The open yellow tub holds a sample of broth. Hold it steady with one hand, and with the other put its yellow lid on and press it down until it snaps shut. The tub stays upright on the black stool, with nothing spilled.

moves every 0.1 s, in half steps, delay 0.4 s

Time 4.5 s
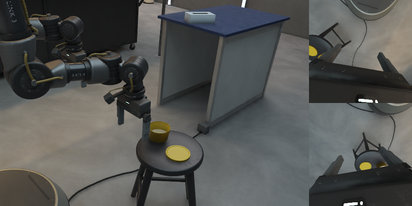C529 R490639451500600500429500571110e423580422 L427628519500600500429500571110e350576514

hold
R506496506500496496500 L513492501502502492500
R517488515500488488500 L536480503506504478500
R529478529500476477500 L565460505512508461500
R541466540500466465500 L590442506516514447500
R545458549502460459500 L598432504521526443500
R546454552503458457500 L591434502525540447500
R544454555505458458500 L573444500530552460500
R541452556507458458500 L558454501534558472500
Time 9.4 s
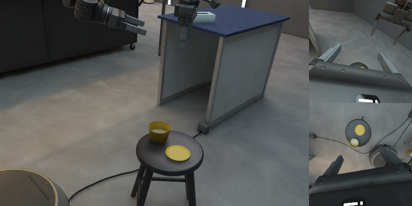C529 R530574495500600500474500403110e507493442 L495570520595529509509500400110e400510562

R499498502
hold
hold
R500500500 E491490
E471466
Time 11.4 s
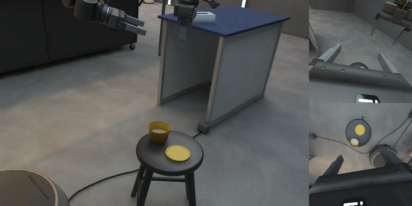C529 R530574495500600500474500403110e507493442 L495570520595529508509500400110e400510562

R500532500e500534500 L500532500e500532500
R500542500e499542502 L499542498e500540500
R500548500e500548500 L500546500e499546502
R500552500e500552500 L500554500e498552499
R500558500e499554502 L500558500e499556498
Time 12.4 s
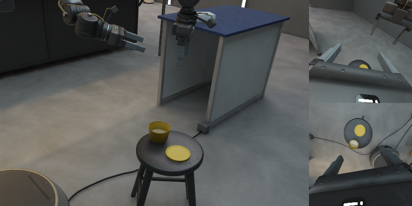C529 R530591495500600500475500403110e507508442 L495587520595529508509500400110e399526562

R500548500e500550500 L500550500e499550502
R500550500e500550500 L500550500e499550502
R500552500e499552502 L500552500e499550502
R498550499e500552500 L500548500e499548502
R500548500e500550500 L500548500e499550502
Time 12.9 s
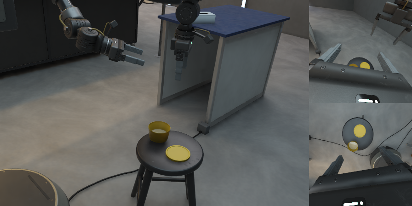C529 R530605495500600500475500403110e506523442 L495601520595529508509500400110e400541561

R500550500e500550500 L500550500e499550502
R500552500e499552502 L498552499e498552501
R498548501e499550502 L500548500e499548502
R498548499e500550500 L500550500e499548502
R500550500e500550500 L500552500e500550500
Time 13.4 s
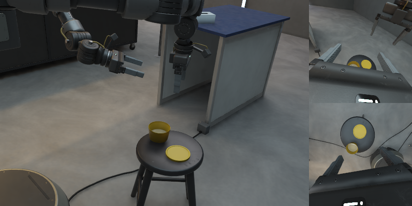C529 R530616495500600500474500403110e507533442 L495612520595529509509500400110e400551561

R500552500e500552500 L498552499e500552500
R500552500e499552502 L500552500e499552502
R500548500e500550500 L500548500e499548502
R500548500e500550500 L500548500e499548502
R500552500e500552500 L498552499e499552502
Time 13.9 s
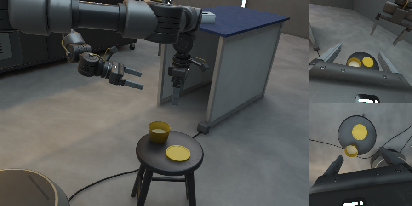C529 R530628495500600500474500403110e507545442 L495624520595529508509500400110e400563561

R500554500e499552502 L500554500e498552501
R500552500e500552500 L500552500e499550502
R500550500e500552500 L500550500e499550502
R498548499e500550500 L498548499e499550502
R498550499e500550500 L500550500e499550502
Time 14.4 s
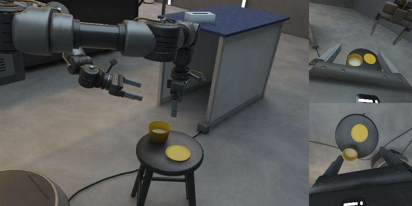C529 R530642495500600500475500403110e506560442 L495638520595529508509500400110e400578561

R500550500e500552500 L500552500e500550500
R500552500e499552502 L500552500e500550500
R500550500e499550502 L500550500e499550502
R500550500e499550502 L500548500e499550502
R500550500e500552500 L500550500e499552502
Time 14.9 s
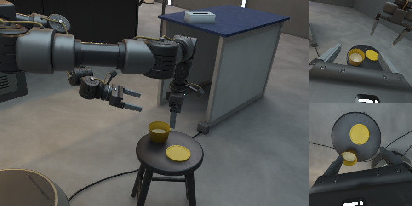C529 R530653495500600500474500403110e507570442 L495649520595529509509500400110e400588561

R500548500e500550500 L500548500e499550502
R500544500e500548500 L500544500e499546504
R500536500e500542500 L498538499e498540506
R498530499e500534500 L498530499e499532504
R498522499e500524500 L500522500e499522502
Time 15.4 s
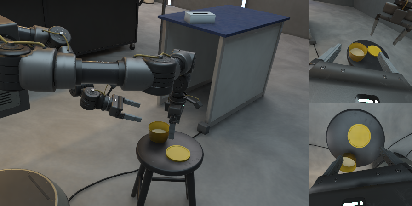C529 R530666495500600500475500403110e506583442 L495661520595529508509500400110e400601561

R498516499e500516500 L500514500e500514500
L500508500
hold
hold
hold
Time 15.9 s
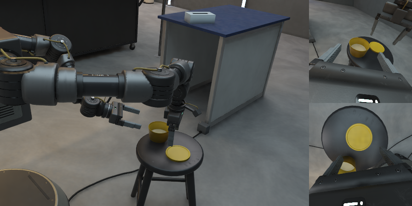C529 R530673495500600500474500403110e507592442 L495669520595529508509500400110e399610562

R500512500 L500516500e492520500
R501522498 L500530500e484542498
R501536498e498506506 L508546500499500502500e480566490
R502542501500502500500e498502508 L520552501e479574480
R502544501e497504512 L536550504e486570467
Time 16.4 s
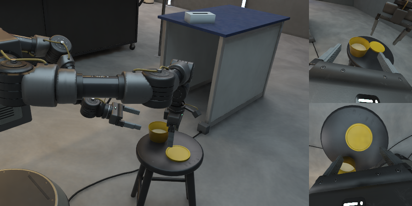C529 R530674495500600500474500403110e507593442 L495670520595529508509500400110e400611562

R502546499e497508512 L548542505e499552456
R507546498e496508514 L557532505
R512544495 L559524503
R516536494 L553520504e513524443
R518526495 L545516504e508526448
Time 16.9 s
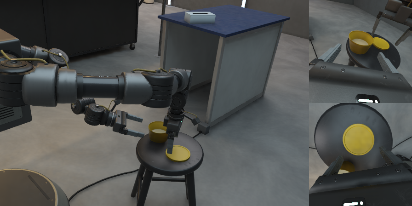C529 R530683495500600500474500404110e506594443 L500681520595530508509500400110e396625558

R520514495 L537512502e507522452
R520508495 L531508500
R518504495 L525506500
R513502497 L518504501
L510502501
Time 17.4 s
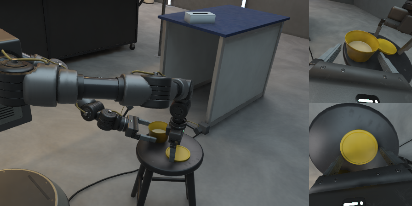C529 R534692494500600500474500404110e505598447 L513686521595530508509500400110e399633543

hold
L500500500
hold
hold
hold
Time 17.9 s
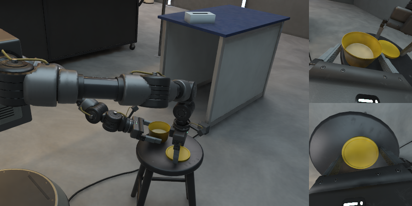C529 R536693493500600500474500404110e504598448 L517688522595530508509500400110e400634537

hold
R501498498
L502500499
hold
R500500500
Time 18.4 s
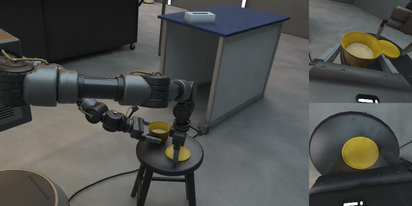C529 R536693493500600500474500404110e504598448 L517688522595530508509500400110e400634537

hold
hold
R500500500 L499500504
R501500502500500500460 L499500504500500500477
R501500502500500500460
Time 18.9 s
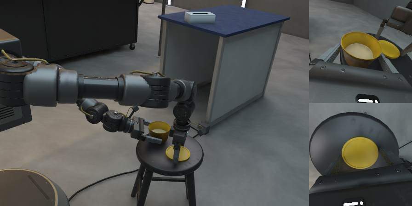C529 R537693493500600500474500404110e504598448 L517688521595530508509500400110e400634536

R499500502500500500460
R498500499500500500490
R498500499500500500490
R500500500500500500490
L499500502500500500494
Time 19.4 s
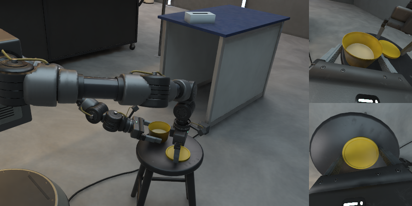C529 R537693493500600500474500404105e504598448 L517688522595530508509500400097e400634537

hold
R500498500
R500488500
R500472500
R500452500
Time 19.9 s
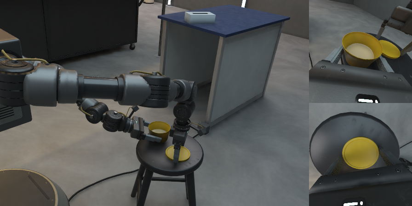C529 R537693493500600500474500404105e504598448 L517688522595530508509500400090e400634537

R500438500e509456490
R496428507e505438495
R487428517e501436504
R471446538e496452522
R458472555
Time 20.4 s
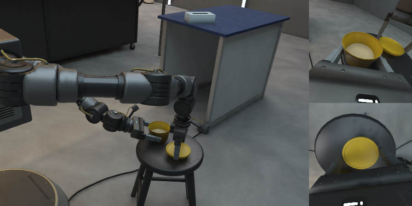C529 R537685493500600500474500404105e506593446 L517688522595530508509500400090e400634537

R453490568
R452496572
R452500572
R450502569
R456504563
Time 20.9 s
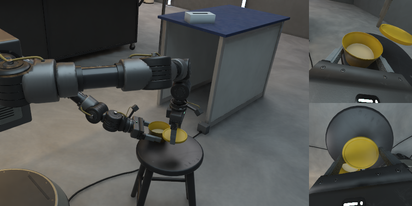C529 R530674503500600500474500404105e504584452 L517688522595530508509500400090e400634537

R463506552
R474512536
R484516523
R493512511
hold
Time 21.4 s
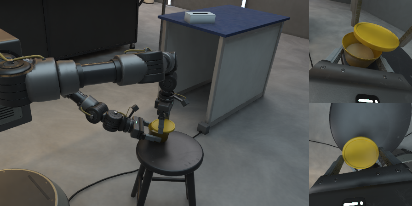C529 R520674518500600500474500404105e499585463 L517688522595530508509500400090e400634537

hold
hold
R500502500
R499506502
R499510502
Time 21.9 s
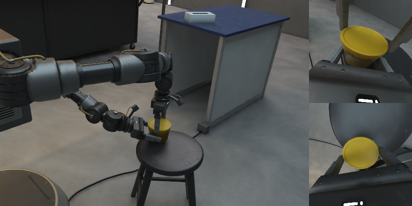C529 R517677522500600500474500404105e497587468 L517688522595530508509500400090e400634537

R500510500
R500510500
R500512500
R500514500
R500516500
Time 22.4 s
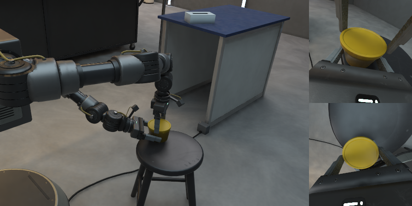C529 R517678522500600500474500404105e496588468 L517688522595530508509500400090e400634537

R500518500
R500522500
R498526499
R498530499 L501498498
hold
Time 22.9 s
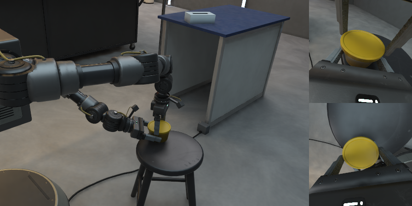C529 R517679522500600500474500404105e496589469 L517688522595530508509500400090e400634537

hold
hold
R498520499
R498510499
R498502499
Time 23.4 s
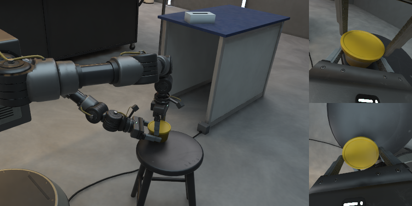C529 R517680522500600500474500403105e496590469 L517688522595530508509500400090e400634536

R500496500
R500494500
L500500500
R498496501
hold
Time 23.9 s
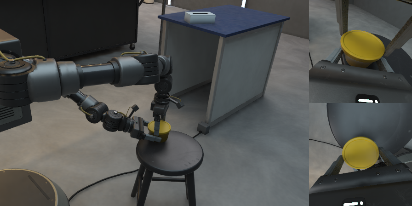C529 R517680522500600500474500403105e496589469 L517688522595530508509500400090e400634537

hold
R498500501
R498502501500500500514 L500502500500500500520
R500502500
hold
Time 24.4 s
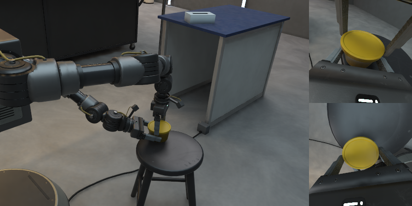C529 R517680522500600500474500404105e496589469 L517687522595530508509500400090e400634537

L500500500
hold
hold
hold
R498492499 L494498500
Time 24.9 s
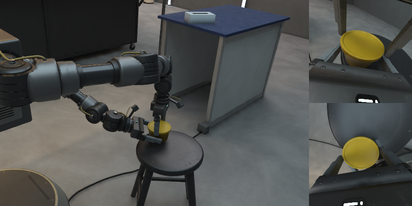C529 R517680522500600500474500403110e496589469 L517688522595530508508500400110e400634537

R498484499 L484494500
R498470501 L469488498
R498460501e502464499 L455484496
R493450502e503450497 L437476495
R487444503e499446498 L421468493
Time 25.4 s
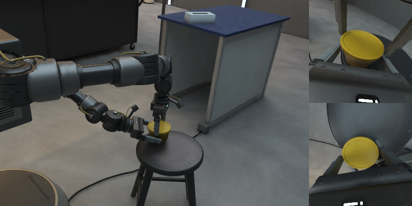C529 R517679522500600500474500404110e496589469 L517687522595530508509500400110e400634537

R480442505e499452496 L414462496
R478444506e496450499 L419460493
R478456506 L433466494
R480470505 L452472495
R489484503 L475484500
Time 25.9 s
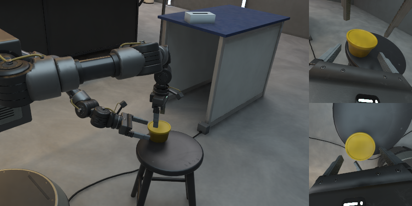C529 R515668522500600500474500404110e497581468 L502682521595530508509500400110e395631553

R496494501 L492492500
hold
hold
hold
hold
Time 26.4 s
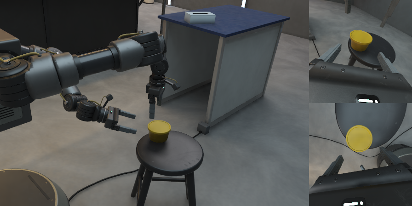C529 R511660524500600500474500404110e496573467 L490675520595530508509500400110e391626565

hold
hold
hold
hold
hold
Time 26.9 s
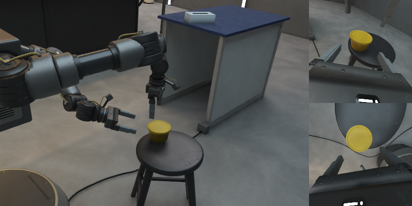C529 R511660524500600500474500404110e496572467 L490675520595530508509500400110e391626565

hold
hold
hold
hold
hold
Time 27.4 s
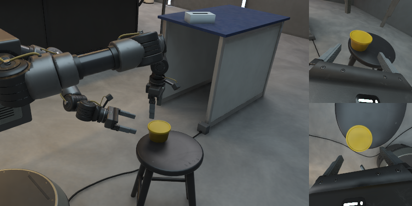C529 R511660524500600500474500404110e496572467 L490675520595530508509500400110e391626565

hold
hold
hold
hold
hold
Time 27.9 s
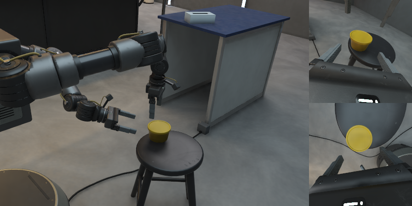C529 R511660524500600500474500404110e496572467 L490675520595530508509500400110e391626565

done
